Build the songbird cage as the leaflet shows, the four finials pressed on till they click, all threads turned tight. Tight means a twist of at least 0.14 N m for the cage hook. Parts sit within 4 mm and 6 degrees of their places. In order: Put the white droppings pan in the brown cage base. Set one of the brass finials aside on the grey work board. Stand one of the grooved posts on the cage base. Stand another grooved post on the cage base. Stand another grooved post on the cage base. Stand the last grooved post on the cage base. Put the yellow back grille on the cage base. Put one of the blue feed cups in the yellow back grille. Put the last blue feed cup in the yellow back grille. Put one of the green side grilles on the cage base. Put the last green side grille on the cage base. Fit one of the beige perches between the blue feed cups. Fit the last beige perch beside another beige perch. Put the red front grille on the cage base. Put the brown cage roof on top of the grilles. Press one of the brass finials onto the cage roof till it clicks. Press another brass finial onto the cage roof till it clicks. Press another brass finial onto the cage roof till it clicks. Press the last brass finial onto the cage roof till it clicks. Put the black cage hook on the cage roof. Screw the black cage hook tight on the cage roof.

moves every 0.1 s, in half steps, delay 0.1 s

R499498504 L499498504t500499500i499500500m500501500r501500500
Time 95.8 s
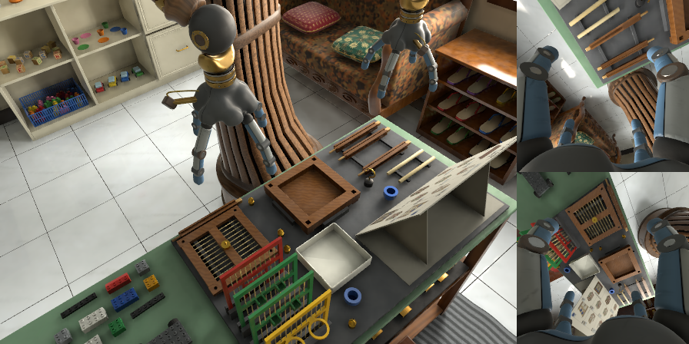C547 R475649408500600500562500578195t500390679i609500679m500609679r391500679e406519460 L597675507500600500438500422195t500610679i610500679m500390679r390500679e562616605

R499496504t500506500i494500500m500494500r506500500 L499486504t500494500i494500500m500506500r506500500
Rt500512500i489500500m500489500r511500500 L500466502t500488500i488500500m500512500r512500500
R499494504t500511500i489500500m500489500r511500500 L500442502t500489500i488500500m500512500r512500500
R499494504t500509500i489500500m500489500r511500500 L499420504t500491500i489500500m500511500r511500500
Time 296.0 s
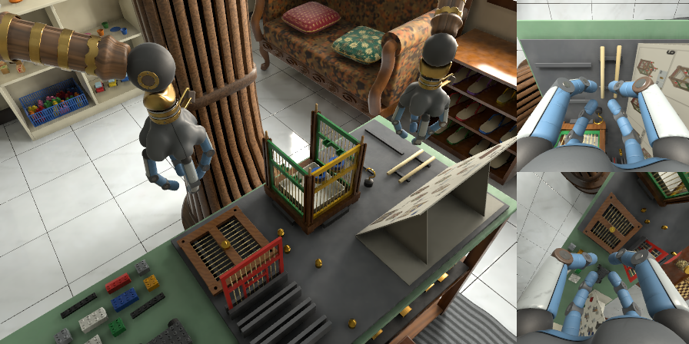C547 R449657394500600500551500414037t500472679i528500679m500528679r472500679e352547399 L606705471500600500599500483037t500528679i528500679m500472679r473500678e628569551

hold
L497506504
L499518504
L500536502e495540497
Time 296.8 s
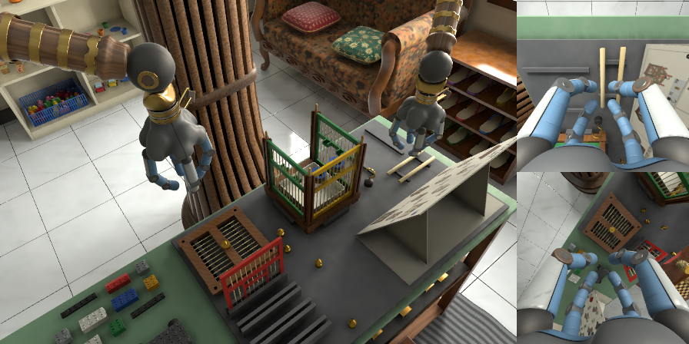C547 R449657394500600500551500414037t500472679i528500679m500528679r472500679e352548399 L606720472499600500599501483037t500528679i528500679m500472679r473500678e626582552

L498562502e478574506
L498544502e482558508
L499528504e488532500
L500516502
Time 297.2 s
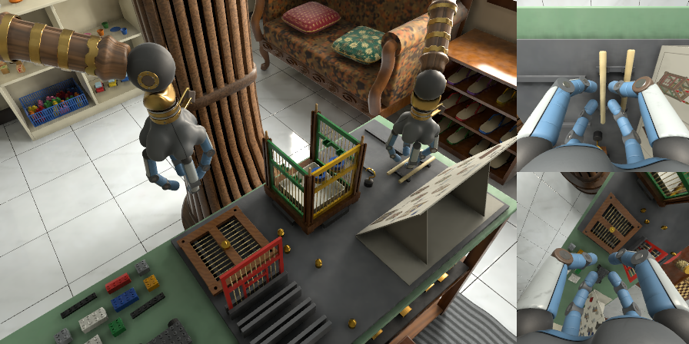C547 R449657394500600500551500414037t500472679i528500679m500528679r472500679e352548399 L606732472499600500599500483037t500528679i528500679m500472679r473500678e622596553

hold
L500502502
hold
hold
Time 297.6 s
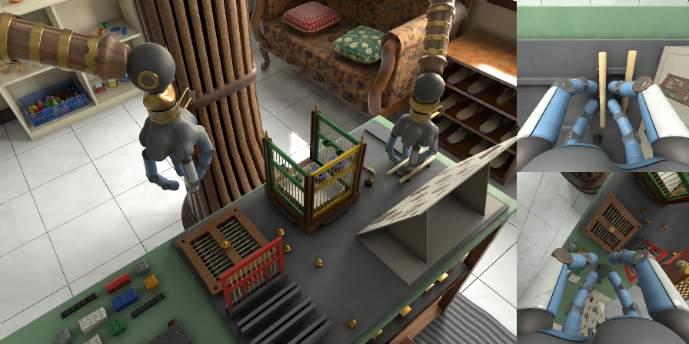C547 R449657394500600500551500414037t500472679i528500679m500528679r472500679e352548399 L606734472500600500599500483037t500528679i528500679m500472679r473500678e621598552

hold
Lt500495500i495500500m500506500r504500500
hold
Lt500495500i495500500m500506500r504500500
Lt500495500i495500500m500506499r505500500
Lt500495500i495500500m500506499
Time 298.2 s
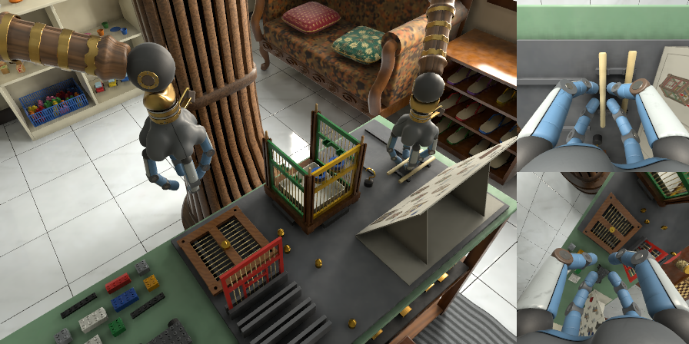C547 R449657394500600500551500414037t500472679i528500679m500528679r472500679e352548399 L606734472500600500599500483027t500523679i524500679m500477679r476500679e621598552

Lt500495500i495500500m500506500r505500500
Lt500500499i494500500m500500499r505500500
Lt500497498i496501497m499504497r504500498
Lt500494496i492501494m499509494r507499495
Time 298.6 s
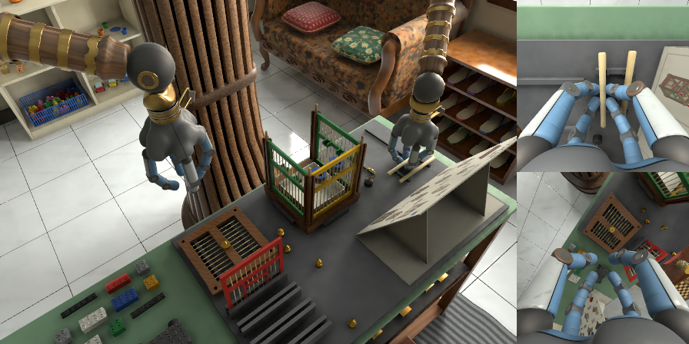C547 R449657394500600500551500414037t500472679i528500679m500528679r472500679e352548399 L606734472500600500599500483020t500520680i520499680m501481680r480501680e621598552

Lt500491496i489501493m499512494r510499494
L500496502
L500494502i491503496m497509496r509497496
L498484502i492505496r508496496
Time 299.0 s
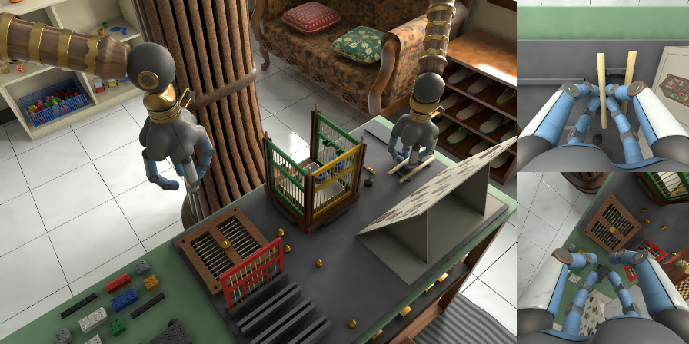C547 R449657394500600500551500414037t500472679i528500679m500528679r472500679e352548399 L606734472500600500599500483015t500518678i517497677m502483677r482502677e621598552

L494470501
L492450498
L489430496i491506495r508495495
L481414494500500500500
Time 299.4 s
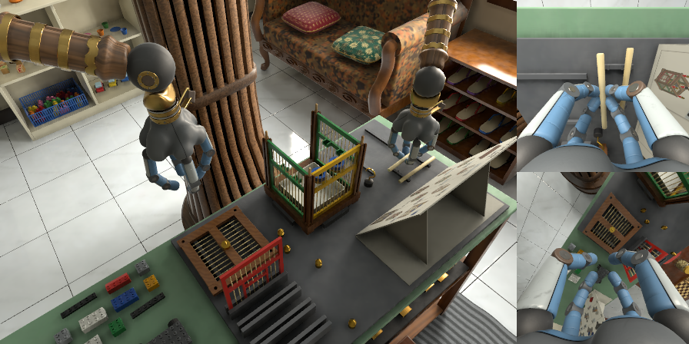C547 R449657394500600500551500414037t500472679i528500679m500528679r472500679e352548399 L605727471500600499599500483015t500518678i517497678m502483677r483502677e622594554

L477402491498500500500i491507496m495508496e516442501
L475396491
L475394491500500500500t500493496i491508495r507494496
L473396490498500500500
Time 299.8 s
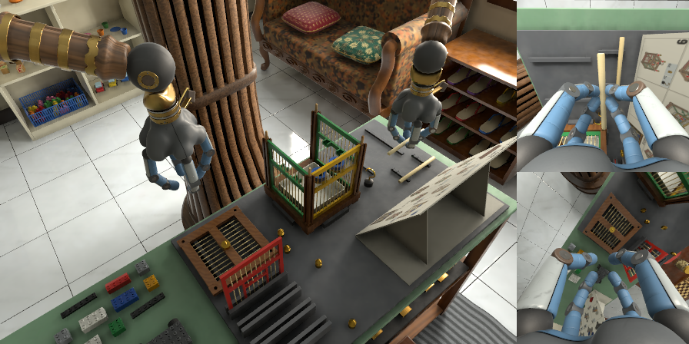C547 R449657394500600500551500414037t500472679i528500679m500528679r472500679e352548399 L601706469501600498599499483015t500518678i517498678m502483677r483502677e626581556

L473396490e509438496
L468402487496500497500
L457414481491500492500
L444430476482500488500i492508495m494508495r508493496
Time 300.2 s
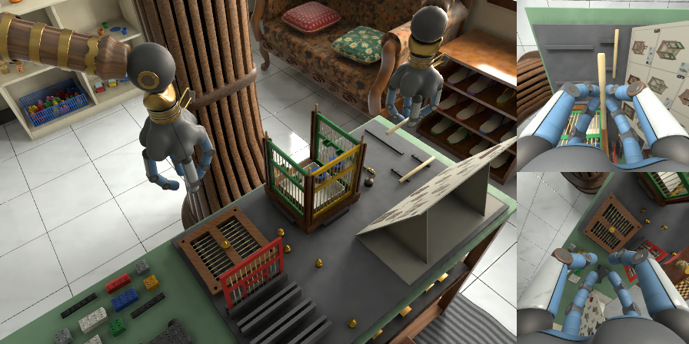C547 R449657394500600500551500414037t500472679i528500679m500528679r472500679e352548399 L595684467503600496599497483015t500518678i517498678m502483677r482502677e628568557

L430444471475500483500
L417462466468500477500
L406476462463500474500
L400482459459500471500m493508496r508493496
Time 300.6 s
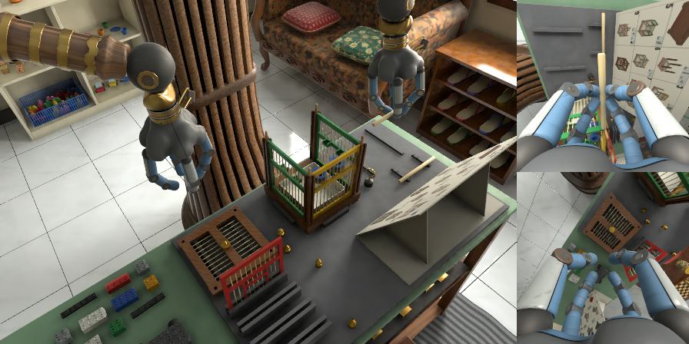C547 R449657394500600500551500414037t500472679i528500679m500528679r472500679e352548399 L581671459516596478597480486015t500518678i517498677m502483677r482501677e628567553

L399484456457502471500
L399484456457502471500
L399484456457500469500
L400486459457498469500
